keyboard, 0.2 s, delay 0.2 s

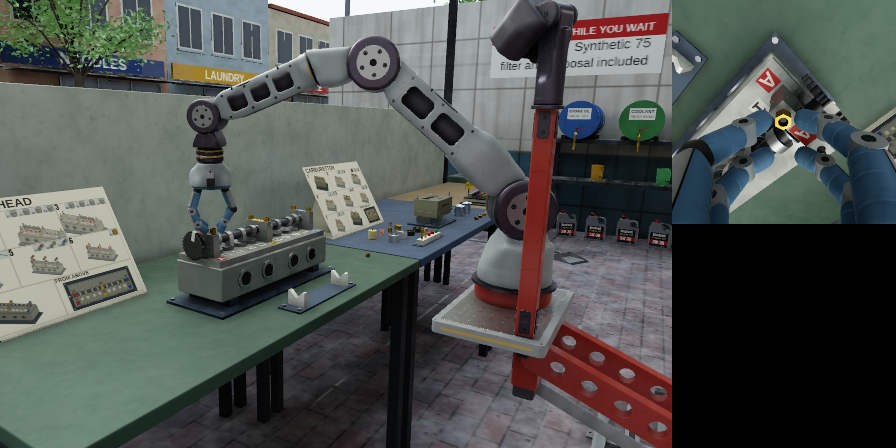R -285 242 1145, -1 100 7, -97 0 -26, 18, tips 19 -17 146, 18 17 147, -18 17 147, -18 -17 146. Base. Camera 441, 0 20 98, 100 -2 0

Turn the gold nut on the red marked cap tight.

> x18 thumb -1 -1 0 middle 0 -2 0 ring 0 3 0
